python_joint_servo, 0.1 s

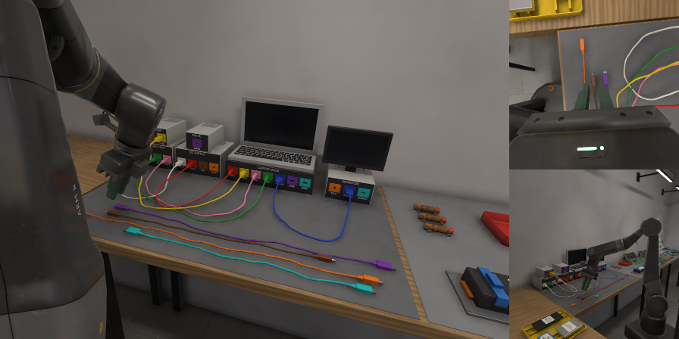R joints -46 17 93 26 59 -72, 346 329 70, -12 42 -90, 96 28 0, 17. Torso joints 312. Base. Camera 27 -227 392, 79 46 -40, 53 -85 6
arm.servo_j([-0.797, 0.290, 1.631, 0.454, 1.035, -1.262])
arm.gripper.move(0.017)
torso.move(0.312)
base.move(0.000, 0.000, 0.000)

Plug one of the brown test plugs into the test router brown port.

arm.servo_j([-0.802, 0.303, 1.641, 0.459, 1.012, -1.268])
